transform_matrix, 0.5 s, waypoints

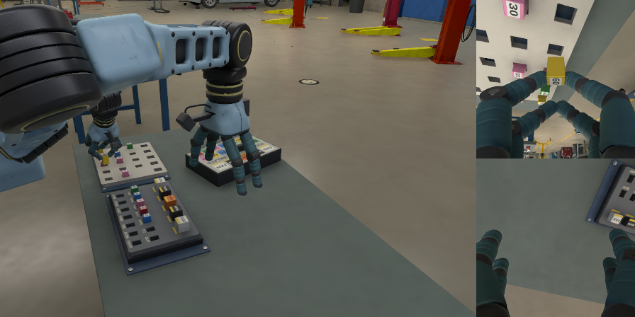R 332 -396 274, 0 0 -100, 0 100 0, 112, tips 19 -66 131, 19 66 131, -19 66 131, -19 -66 131. L 362 219 74, 4 45 -89, -100 9 0, 14, tips 19 15 130, 19 -15 131, -19 -5 128, -19 8 128. Base. Camera -57 -840 599, 61 64 -46, 73 -68 2
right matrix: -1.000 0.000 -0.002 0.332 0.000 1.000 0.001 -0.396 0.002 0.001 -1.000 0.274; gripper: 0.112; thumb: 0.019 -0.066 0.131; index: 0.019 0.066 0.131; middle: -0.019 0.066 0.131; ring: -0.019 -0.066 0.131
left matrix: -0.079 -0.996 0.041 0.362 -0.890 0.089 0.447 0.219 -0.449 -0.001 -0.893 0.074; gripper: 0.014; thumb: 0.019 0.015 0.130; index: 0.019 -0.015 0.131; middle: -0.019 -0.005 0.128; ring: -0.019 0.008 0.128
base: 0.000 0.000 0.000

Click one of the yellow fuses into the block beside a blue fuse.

right matrix: -1.000 0.000 -0.001 0.332 0.000 1.000 0.001 -0.397 0.001 0.001 -1.000 0.273
left matrix: 0.469 -0.851 -0.235 0.340 -0.761 -0.525 0.381 0.132 -0.448 0.000 -0.894 0.089; gripper: 0.000; thumb: 0.019 0.007 0.128; index: 0.019 -0.002 0.126; middle: -0.019 -0.003 0.126; ring: -0.019 0.004 0.126
